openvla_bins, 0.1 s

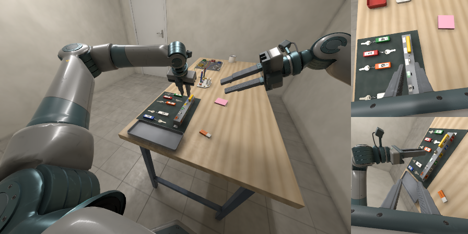R 198 -121 460, -80 20 56, 57 52 63, 40. L 58 -135 672, 21 37 91, 92 25 -31, 28. Camera 468, 0 -77 -64

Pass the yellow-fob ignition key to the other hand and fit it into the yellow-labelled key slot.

128 128 128 128 128 128 81 128 126 125 128 128 128 55
